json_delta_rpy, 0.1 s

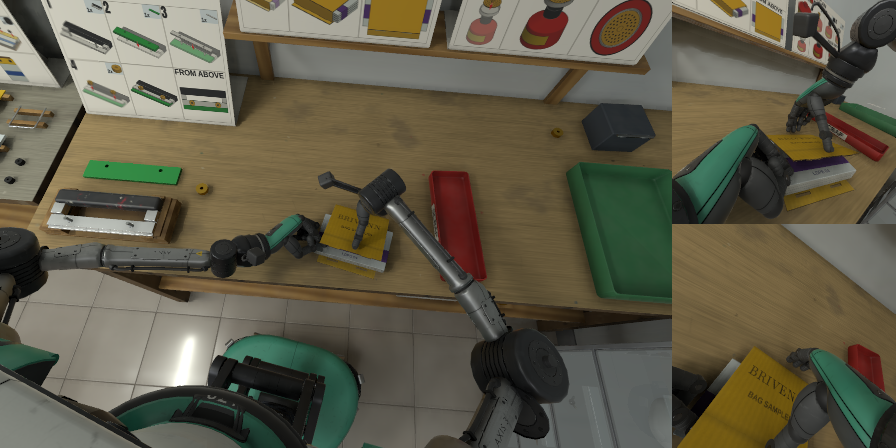R 507 -123 38, -34 3 -94, 94 -5 -34, 96, tips 15 -28 115, 21 113 120, 4 114 121, -13 114 118, -28 109 99. L 438 -46 34, 5 -82 -57, -99 5 -16, 0, tips 21 -43 81, 18 -43 123, 6 -44 74, -10 -40 66, -22 -39 60. Base. Camera 202 -108 714, 39 6 -92, 24 -97 4

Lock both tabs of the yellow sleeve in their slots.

{"right": {"thumb": {"thumb_x": 1.5, "thumb_y": 0.7, "thumb_z": 0.4}}, "left": {"index": {"index_x": -0.1, "index_y": -2.0, "index_z": 1.2}}}
